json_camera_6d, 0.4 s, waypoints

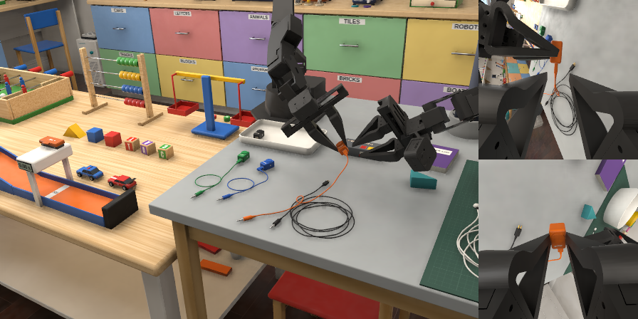R 208 -30 978, 61 79 10, 77 -56 -30, 17. L 243 -20 940, -74 36 57, 62 69 37, 28. Camera 1275, -6 -89 -45
{"right": {"position": [0.208, -0.030, 0.978], "rotation": [0.180, -0.264, 0.948, 0.773, -0.557, -0.302], "gripper": 0.017}, "left": {"position": [0.243, -0.020, 0.940], "rotation": [0.255, -0.627, 0.736, 0.620, 0.690, 0.372], "gripper": 0.028}}

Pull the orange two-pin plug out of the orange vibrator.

{"right": {"position": [0.208, -0.030, 0.978], "rotation": [0.180, -0.263, 0.948, 0.774, -0.557, -0.302], "gripper": 0.007}, "left": {"position": [0.218, -0.009, 0.954], "rotation": [0.263, -0.624, 0.736, 0.606, 0.700, 0.377], "gripper": 0.028}}
